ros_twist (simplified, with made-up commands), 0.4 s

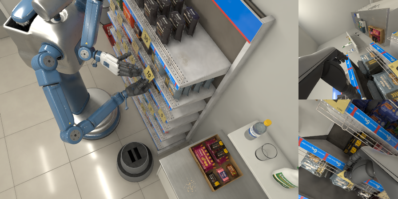R 647 0 1206, 42 34 84, 57 62 -54, 0, tips 21 58 176, 34 74 177, 8 75 178, -14 61 79, -31 59 72. L 573 -78 1482, 73 65 -20, -67 74 -5, 136, tips 21 16 175, 30 -148 177, 6 -149 178, -18 -150 173, -40 -147 146. Camera 881 -805 2550, -12 44 -89, 94 33 4

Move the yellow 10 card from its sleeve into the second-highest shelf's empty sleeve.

right_twist: {linear: {x: 0.005, y: 0.009, z: 0.018}, angular: {x: -0.14, y: -0.15, z: 0.11}}
right_gripper: {position: 0.000}
right_thumb: {thumb_x: 0.000, thumb_y: 0.000, thumb_z: 0.000}
right_index: {index_x: 0.001, index_y: 0.001, index_z: 0.003}
right_middle: {middle_x: 0.001, middle_y: -0.003, middle_z: 0.000}
right_ring: {ring_x: 0.000, ring_y: 0.000, ring_z: 0.000}
right_little: {little_x: 0.000, little_y: 0.000, little_z: 0.000}
left_twist: {linear: {x: 0.000, y: 0.000, z: 0.000}, angular: {x: 0.00, y: 0.00, z: 0.00}}
left_gripper: {position: 0.136}
left_thumb: {thumb_x: 0.000, thumb_y: 0.000, thumb_z: 0.000}
left_index: {index_x: 0.000, index_y: 0.000, index_z: 0.000}
left_middle: {middle_x: 0.000, middle_y: 0.000, middle_z: 0.000}
left_ring: {ring_x: 0.000, ring_y: 0.000, ring_z: 0.000}
left_little: {little_x: 0.000, little_y: 0.000, little_z: 0.000}
